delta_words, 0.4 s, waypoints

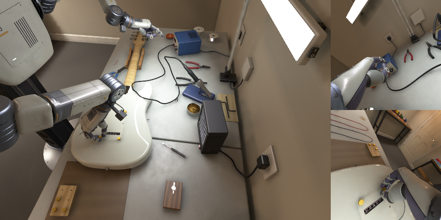R -256 636 362, 0 100 0, -83 0 -56, 7, tips 15 34 125, 24 55 125, 6 57 126, -10 40 66, -22 39 59. L -79 578 938, 36 93 9, -90 37 -22, 0, tips 33 -78 94, 29 -110 121, 5 -40 64, -10 -37 59, -22 -37 54. Base. Camera 716, 0 79 61, 100 0 0

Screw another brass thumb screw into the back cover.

R near 1 cw 51 close 7t501511497i498496499m500495498r500500497l501500498 L right 0t500500500i500500500m500500500r500500500l500500500 B500500500
